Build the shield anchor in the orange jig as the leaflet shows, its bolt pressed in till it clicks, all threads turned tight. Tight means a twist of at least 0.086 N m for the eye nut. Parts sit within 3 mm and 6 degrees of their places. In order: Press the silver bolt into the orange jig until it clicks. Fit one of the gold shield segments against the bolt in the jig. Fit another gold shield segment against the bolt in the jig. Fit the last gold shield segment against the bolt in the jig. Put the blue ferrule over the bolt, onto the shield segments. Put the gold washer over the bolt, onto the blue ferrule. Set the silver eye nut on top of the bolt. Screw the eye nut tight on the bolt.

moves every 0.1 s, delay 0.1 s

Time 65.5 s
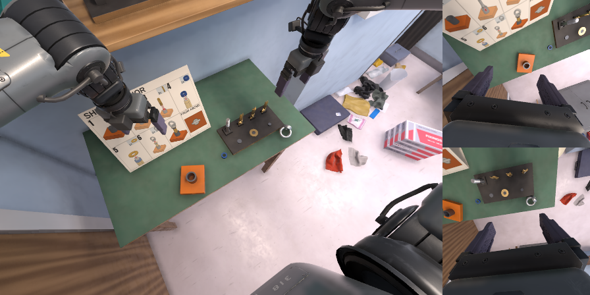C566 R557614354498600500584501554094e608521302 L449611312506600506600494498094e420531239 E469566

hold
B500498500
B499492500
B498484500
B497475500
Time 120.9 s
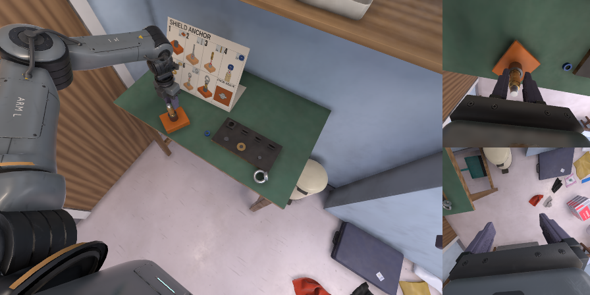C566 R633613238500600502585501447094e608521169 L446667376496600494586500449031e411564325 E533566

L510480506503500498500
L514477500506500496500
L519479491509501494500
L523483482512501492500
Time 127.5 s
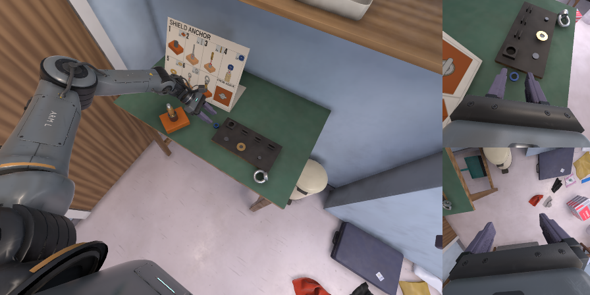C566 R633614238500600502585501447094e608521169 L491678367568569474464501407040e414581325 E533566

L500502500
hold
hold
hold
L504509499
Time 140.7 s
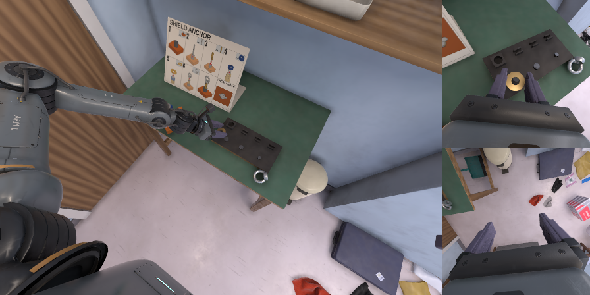C566 R633614238500600502585501447094e608521169 L500671348568570523532500405038e395578318 E533566

L454483522500497500500
L454483521500497500500
L454484522500497500500
L455484523500497500500
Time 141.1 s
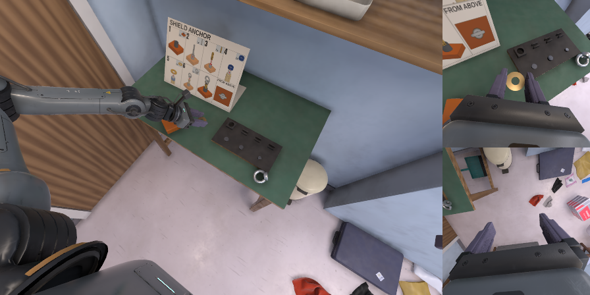C566 R633614238500600502585501447094e608521169 L480663357567570526537500407038e379574308 E533566

L454484522500497500500
L454483522500497500500
L455484522500497501500
L457487521500497501500
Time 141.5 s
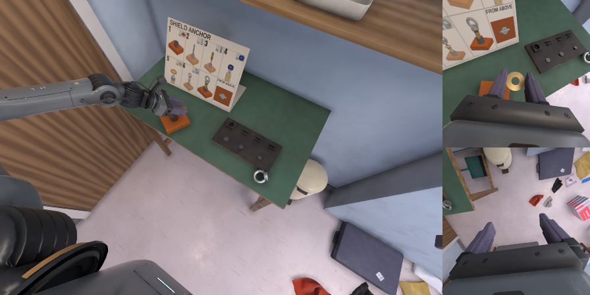C566 R633614238500600502585501447094e608521169 L462657365566570529540500408038e369572298 E533566

L462492518500498500500
L477502511500499500500
L492511504
L499511501
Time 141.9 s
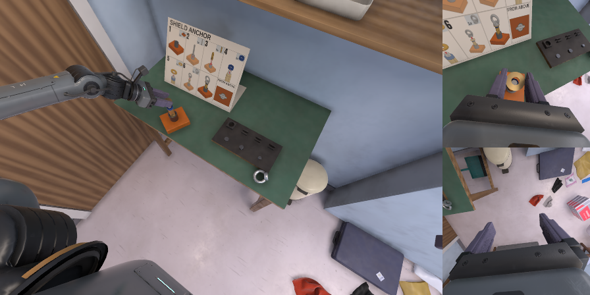C566 R633614238500600502585501447094e608521169 L446654373564570531543500410038e365572293 E533566

hold
L499502500
L500501500
hold
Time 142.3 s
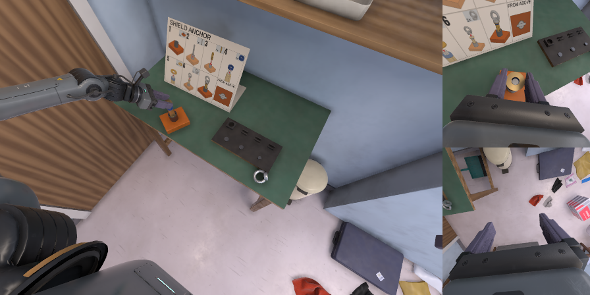C566 R633614238500600502585501447094e608521169 L445657373564570531543500410038e365572294 E533566

hold
L500500500
L500502500
L500504499500499499500
L500504499
L500504499
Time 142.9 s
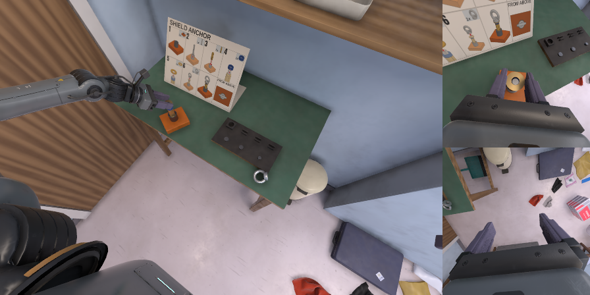C566 R633614238500600502585501447094e608521169 L446658373564570531544500410038e366572294 E533566

L500504501
L500505501
L500505500
L500504499
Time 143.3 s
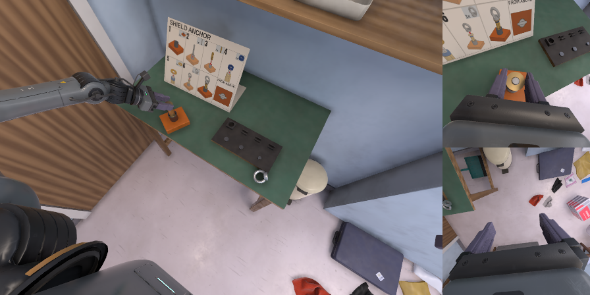C566 R633614238500600502585501447094e608521169 L445659373565570532544500410038e366572294 E533566

L500504500
L500504500
L500503500
hold
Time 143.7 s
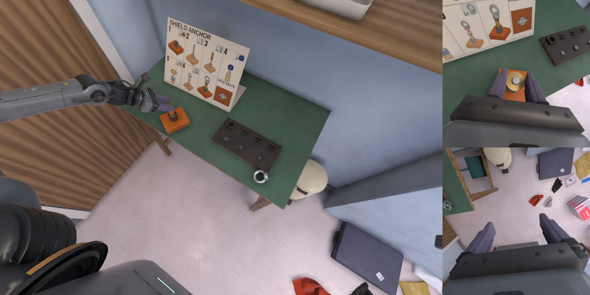C566 R633614238500600502585501447094e608521169 L446661373565569532544500410038e367573295 E533566

hold
L500501500499500501514
hold
L500501500500500500500
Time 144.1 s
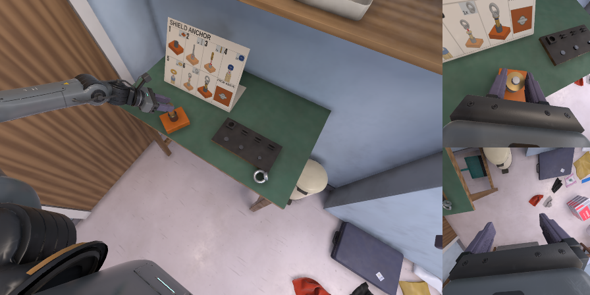C566 R633614238500600502585501447094e608521169 L446662373564570531544500410038e367573295 E533566

hold
hold
L500500500
hold
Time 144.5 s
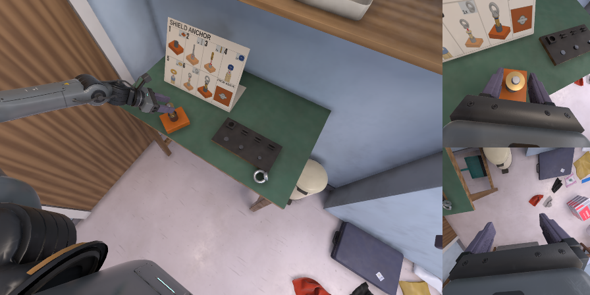C566 R633614238500600502585501447094e608521169 L445662373564570531544500410052e367573295 E533566

hold
L500494500
L500484500
L503479498498498500520
L510479493495495499500
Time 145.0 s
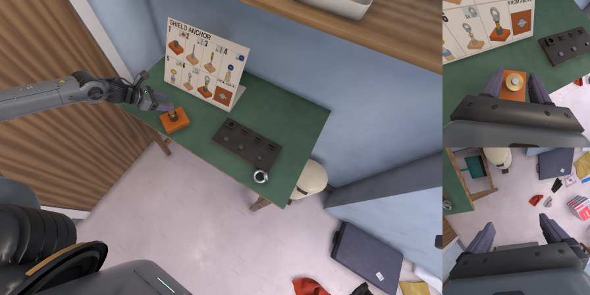C566 R633614238500600502585501447094e608521169 L445657373564570531544499410052e366572294 E533566

L516483488492492497500
L520489485489489496500
L522493484487488496500
L522494483487488497500
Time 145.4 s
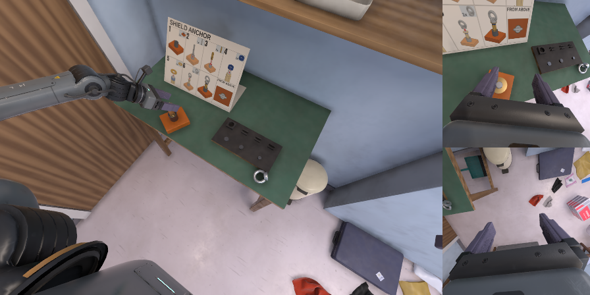C566 R633614238500600502585501447094e608521169 L453651367563571530556485419072e364571292 E533566

L522494483487487497500
L523495483487487496500
L522497483487488496500
L522497483487488497500
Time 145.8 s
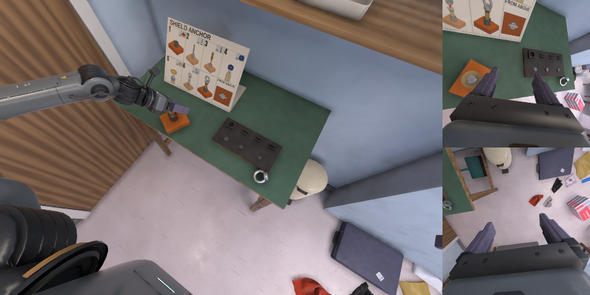C566 R633614238500600502585501447094e608521169 L462649361561574528568469433072e366571294 E533566

L522498483488488497500
L522500483488488496500
L522501483487487496500
Re500501500 L523502483487487497500e511497513
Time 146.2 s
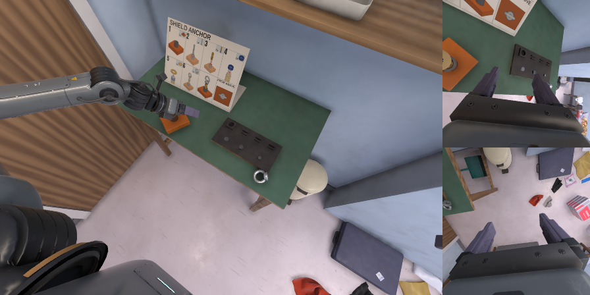C566 R633614238500600502585501447094e608521169 L473648352561575525577452457072e369571298 E533566

L523503482487488497500e513496514
L522503483487488496500
L522506482487487496500
L523506483488487496500
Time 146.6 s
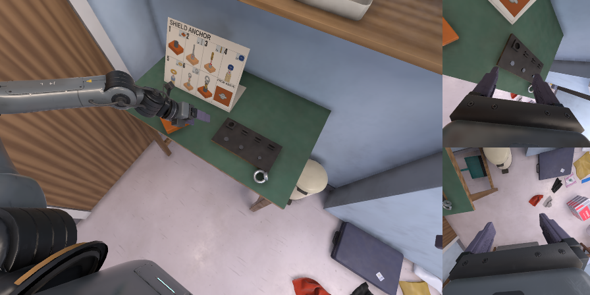C566 R633614238500600502585501447094e608521169 L481649346560577522580443480072e374570304 E533566

L523505483488488497500
L522505483487488497500
L522506483487488496500
L522506482487488496500
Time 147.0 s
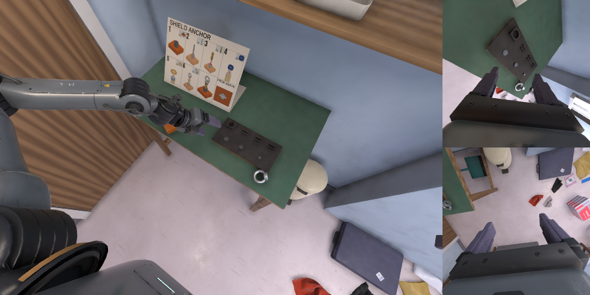C566 R633614238500600502585501447094e608521169 L493652337561577518577437510072e381571310 E533566

L523505482487487496500e519501513
L523504483488487496500e520499513
L522505484488488497500e519503512
L522506483487488497500e520506511
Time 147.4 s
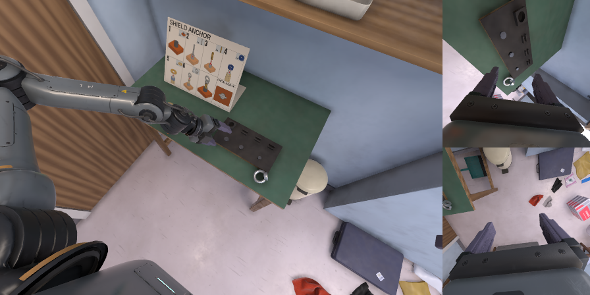C566 R633614238500600502585501447094e608521169 L502654330562577516570437534072e389571315 E533566

L522507483487488496500e521505510
L522507484487487496500e519508509
L521508484487487497500e520511508
L522509483487488497500e521510508
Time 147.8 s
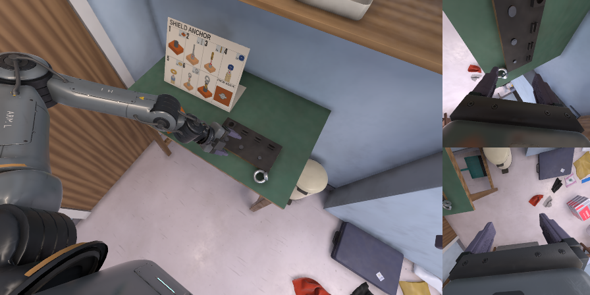C566 R633614238500600502585501447094e608521169 L513658322564576512556444561072e398574320 E533566

L522510483488488496500e521510507
L521510484488488496500
L520511484487488496500
L520512485487487497500
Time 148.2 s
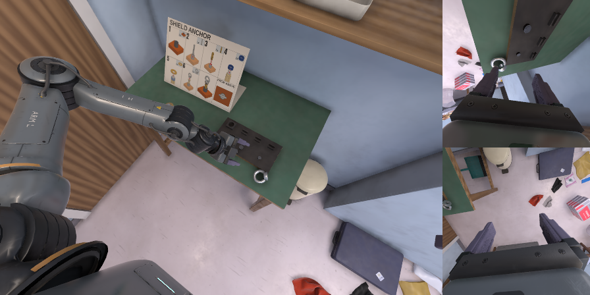C566 R633614238500600502585501447094e608521169 L522662315566575510540455580072e407579323 E533566

L520512485488487497500
L520513485488488496500
L520514485487488496500
L520514486487488497500e520516500
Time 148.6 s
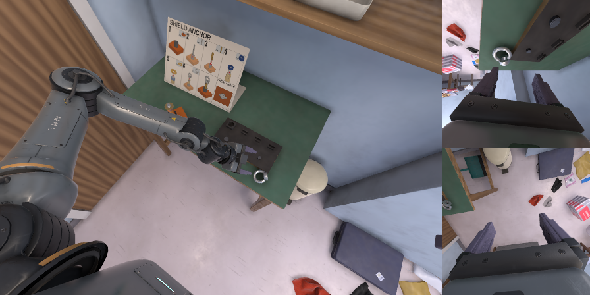C566 R633614238500600502585501447094e608521169 L531668309568573508520470593072e415587324 E533566

L520513486488488496500e519516499
L518513487489489497500
L514511489491491498500
L510506492494493498500
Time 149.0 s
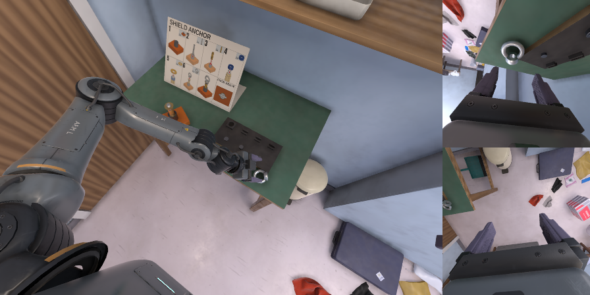C566 R633613238500600502585501447094e608521169 L540674302570571507503487599072e424594324 E533566

L505504496496496499500
L502502498
hold
L500500500500500499500
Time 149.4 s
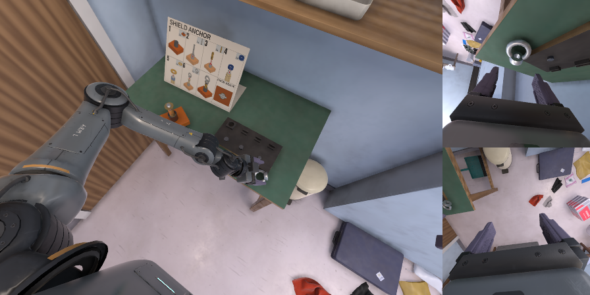C566 R633613238500600502585501447094e608521169 L542675301571570508497492600072e426598323 E533566

hold
hold
hold
L505510500501501500500
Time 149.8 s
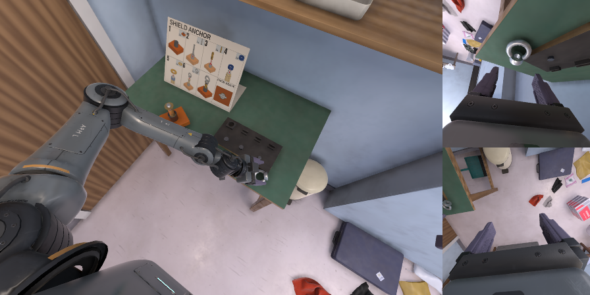C566 R633613238500600502585501447094e608521169 L542675301571570508497492600072e426598323 E533566

L509519500501503500500
L510521499
L509519500501501500500
L507518500e512507497
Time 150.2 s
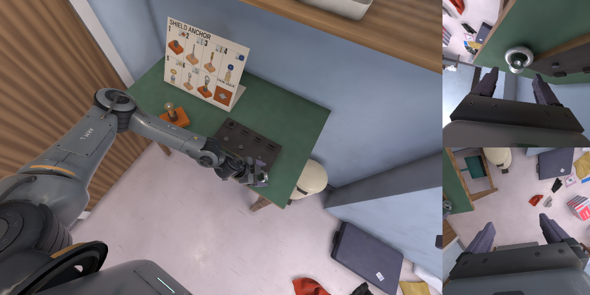C566 R633613238500600502585501447094e608521169 L546683301571570506500491600072e429602322 E533566

L506515499
L504508496
L501503491
L500500489
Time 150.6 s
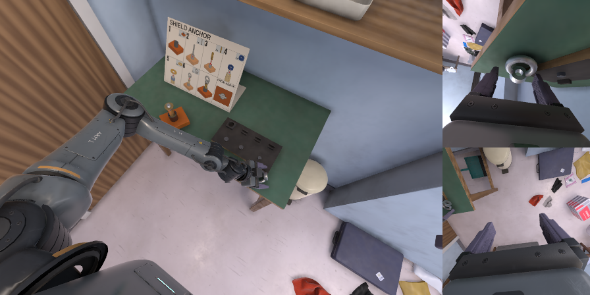C566 R633614238500600502585501447094e608521169 L548688300571570507500491600072e434605320 E533566

L499500488
L499500488
L499500489
L500499495
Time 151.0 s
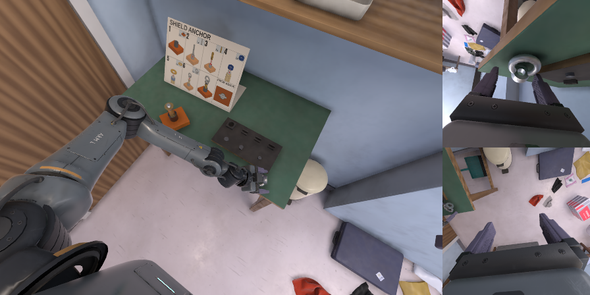C566 R633614238500600502585501447094e608521169 L548688295571570507500490600072e434606320 E533566

L500498501
L500498504
L500499503
hold
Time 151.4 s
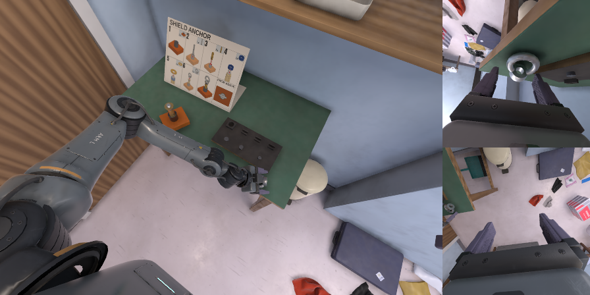C566 R633614238500600502585501447094e608521169 L548687295571570507500491600072e434606319 E533566

L500500501
hold
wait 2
L497500501499503500500
L493500502499506501500
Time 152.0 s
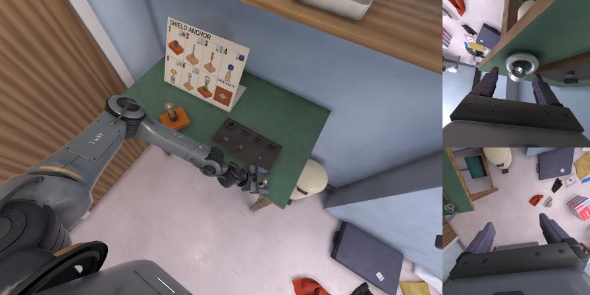C566 R633614238500600502585501447094e608521169 L548687295571570507500491600072e434606320 E533566

L490501504499507502500
L490502504499507501500
L495506503499505501500
L500508501
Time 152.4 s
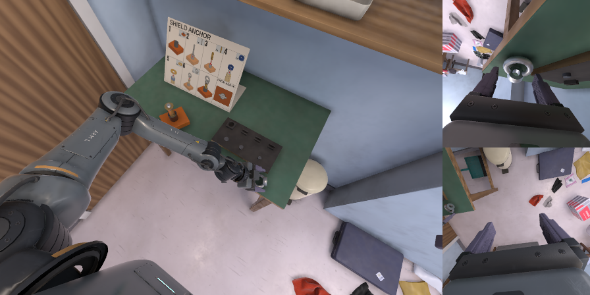C566 R633614238500600502585501447094e608521169 L544688296571571499510492599072e431603321 E533566

L502505499500501500500
hold
hold
L500500500500500500492
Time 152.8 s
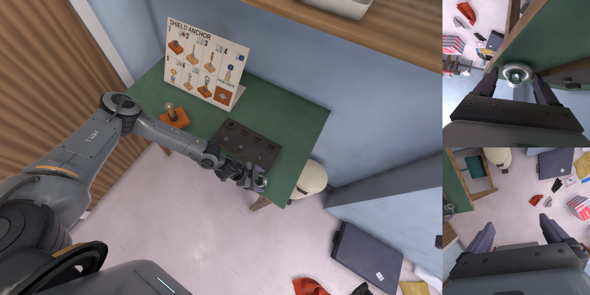C566 R633614238500600502585501447094e608521169 L544690296570571497512493599072e431604321 E533566

hold
hold
hold
hold
hold
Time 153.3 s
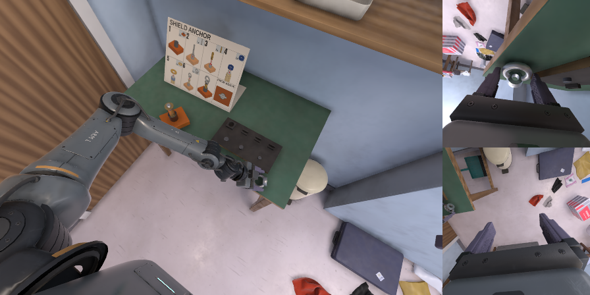C566 R633614238500600502585501447094e608521169 L544690296570571497512493599064e431604321 E533566

L500500501500500500490
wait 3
L500500500500500500494
hold
hold
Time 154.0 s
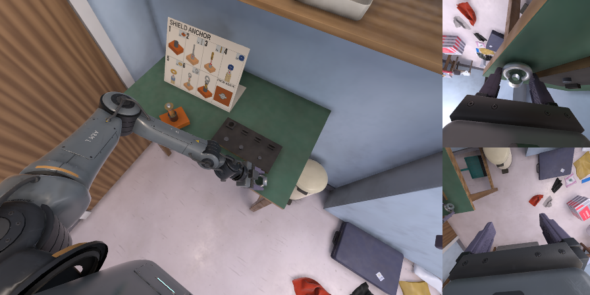C566 R633614238500600502585501447094e608521169 L544690297570571496512493599058e431604321 E533566

L500489500e500492504
L497479502501500501500e497484507
L488479510505503505500
L477485517508506509500
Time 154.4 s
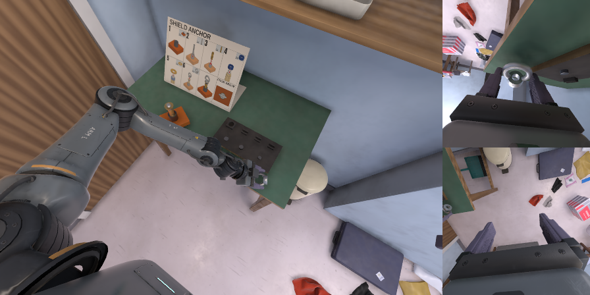C566 R633613238500600502585501447094e608521169 L543684297569572497513491599058e431600322 E533566

L471488522510507511500
L469490523511507512500
L469491522512507513500e496474506
L469491522512507513500e497475505
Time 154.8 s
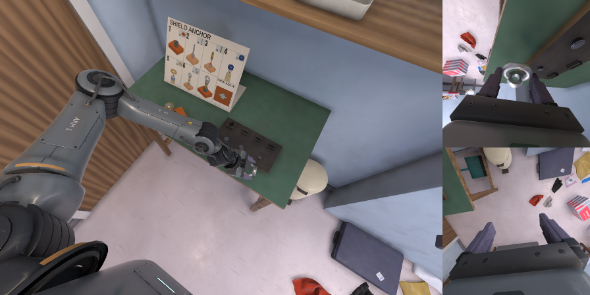C566 R633613238500600502585501447094e608521169 L530679307555583503526480594058e426590325 E533566

L469490523511507513500e496477504
L469490524511507513500e497478503
L469490524511507513500e497481502
L469490523511507513500e497481502
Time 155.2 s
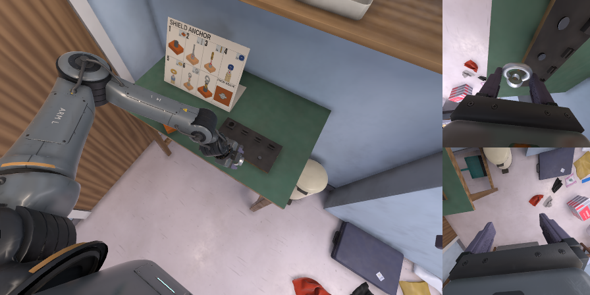C566 R633614238500600502585501447094e608521169 L518676315541590512538471588058e424580327 E533566

L468490523511507513500e498481501
L468490524512507513500e497484501
L469490524512508512500e496485499
L469489524511508513500
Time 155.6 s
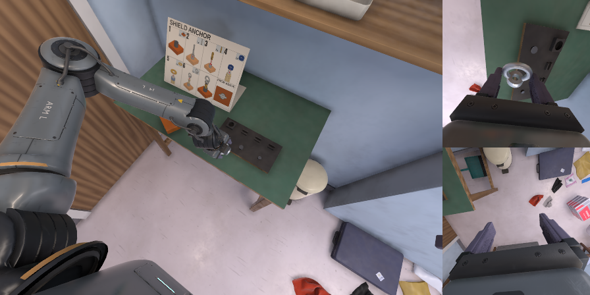C566 R633614238500600502585501447094e608521169 L502671326523594525555466576058e423572328 E533566

L469488525511507513500
L469489524511507513500
L469489523512507513500
L469488523512507512500e497489500
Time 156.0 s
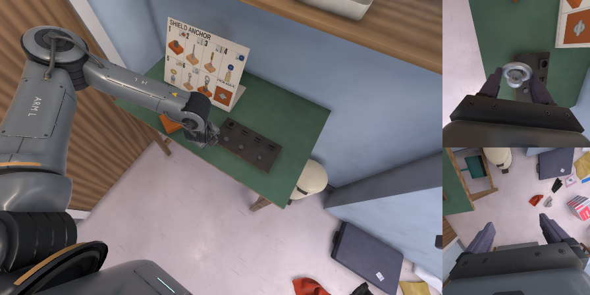C566 R633614238500600502585501447094e608521169 L490667336511592537568466565058e420567327 E533566

L470488524511507512500e496488499
L470487524511507513500
L470487524511507513500
L470488523511507512500
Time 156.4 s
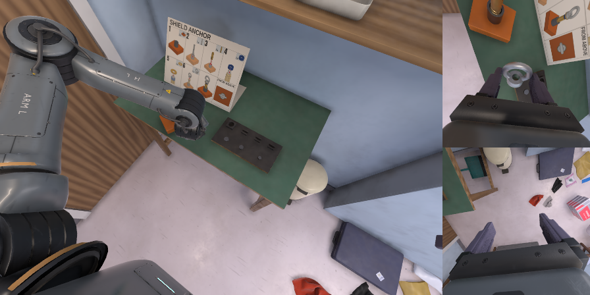C566 R633614238500600502585501447094e608521169 L477661346499585552581470551058e418562327 E533566

L470487524512507512500
L470487523512507513500
L471487524512506512500e492496498
L472486524511506512500e490495497
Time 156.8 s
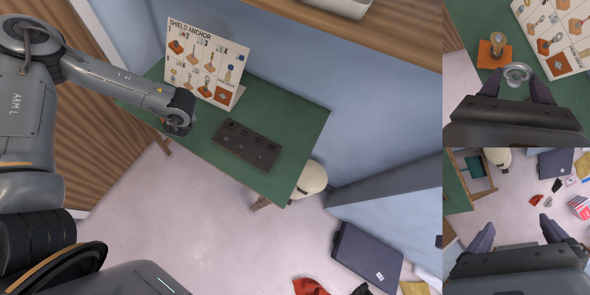C566 R633614238500600502585501447094e608521169 L462655357489572568592481535058e413561325 E533566

L471486523511507513500e486495495
L471487522511507512500e477503493
L473490521511507511500e468511490
L477494519510506510500e466515489
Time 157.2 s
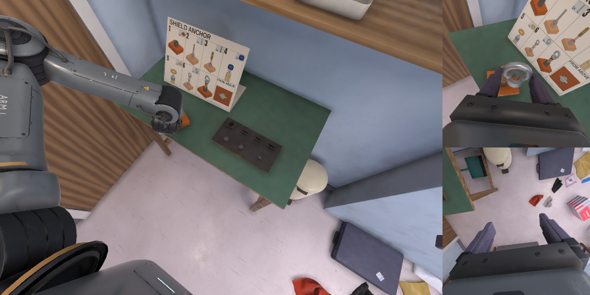C566 R633613238500600502585501447094e608521169 L449649368484558580597494523058e406560323 E533566

L486503512506503506500e477514490
L494511505502501502500e486511494
L499510501e493507497
L500505499e496505498
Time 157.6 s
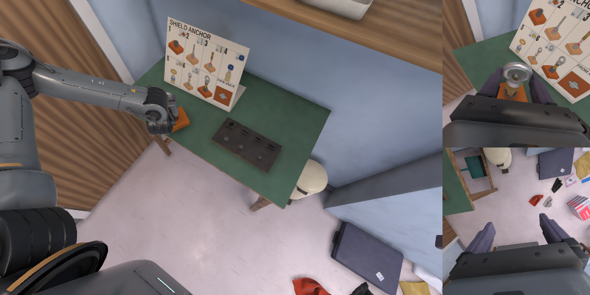C566 R633614238500600502585501447094e608521169 L444651372483550585598500519058e395566319 E533566

Le495505498
hold
L500500500501500500500
hold
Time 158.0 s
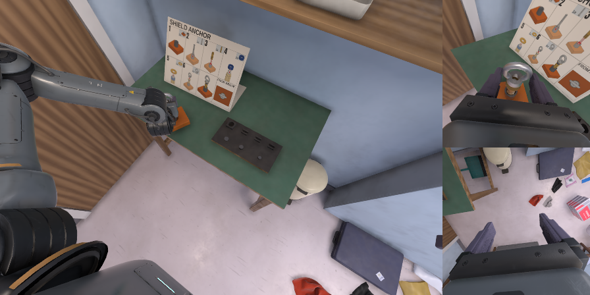C566 R633613238500600502585501447094e608521169 L444652372484551585598500519058e394567318 E533566

hold
L500499501
hold
L500501500500501500500e494501498
L500503499e493502497
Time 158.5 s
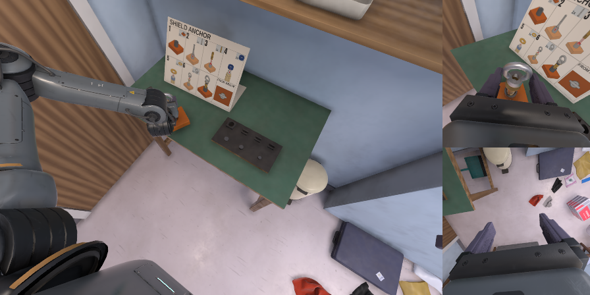C566 R633613238500600502585501447094e608521169 L444653372484550585598500519058e394567318 E533566

L499504499e496502497
L500504500e498502498
L500503500e499502499
L501499500e502499501
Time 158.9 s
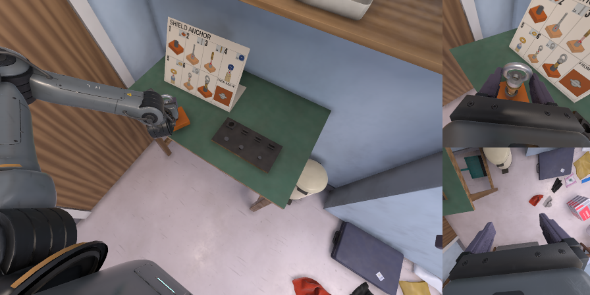C566 R633614238500600502585501447094e608521169 L443654372484550585598500518059e392569317 E533566

hold
hold
hold
hold
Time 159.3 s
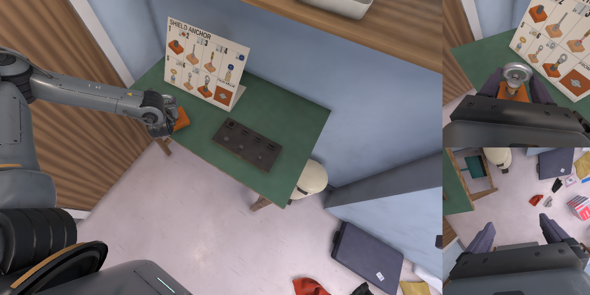C566 R633613238500600502585501447094e608521169 L443654372484550585598500518058e392568317 E533566

hold
L501500501500500500515
hold
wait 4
L499500500499502501500
